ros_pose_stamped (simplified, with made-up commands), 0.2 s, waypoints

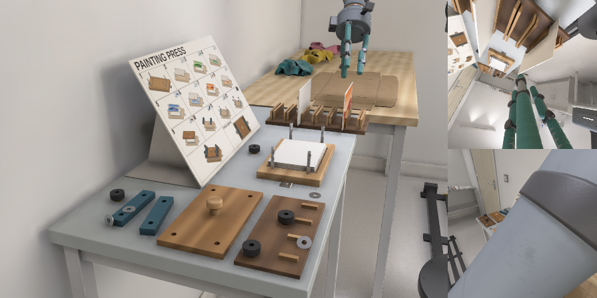R 493 75 171, -9 77 -63, -31 -62 -72, 36. Base. Camera 372 1311 416, 35 -86 -37, -93 -37 -2
pose: {position: {x: 0.4934, y: 0.0747, z: 0.1713}, orientation: {x: -0.895, y: 0.123, z: 0.108, w: 0.415}}
gripper: {position: 0.0363}
base: {forward: 0.0000, left: 0.0000, turn_left: 0.000}

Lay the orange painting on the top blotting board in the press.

pose: {position: {x: 0.4921, y: -0.0223, z: 0.1555}, orientation: {x: -0.757, y: 0.190, z: 0.155, w: 0.606}}
base: {forward: 0.0000, left: 0.0006, turn_left: 0.000}
